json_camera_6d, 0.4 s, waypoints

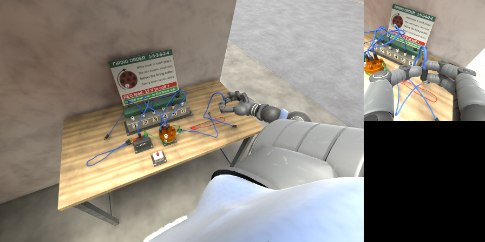R 226 -113 880, -57 -33 75, 73 -61 29, 6, tips 0 -16 158, 15 11 160, -15 15 160. Base. Head -38 50. Camera 899, 0 -64 -77
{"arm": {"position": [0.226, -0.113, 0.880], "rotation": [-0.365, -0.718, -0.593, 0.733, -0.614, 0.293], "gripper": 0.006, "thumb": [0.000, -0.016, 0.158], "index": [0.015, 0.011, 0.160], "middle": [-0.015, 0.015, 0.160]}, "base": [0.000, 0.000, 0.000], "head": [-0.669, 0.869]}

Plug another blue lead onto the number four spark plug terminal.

{"arm": {"position": [0.197, -0.152, 0.804], "rotation": [-0.250, -0.753, -0.608, 0.595, -0.615, 0.517], "gripper": 0.000, "thumb": [0.000, -0.002, 0.150], "index": [0.015, -0.001, 0.153], "middle": [-0.015, 0.003, 0.154]}, "base": [0.000, 0.000, 0.000], "head": [-0.669, 0.869]}
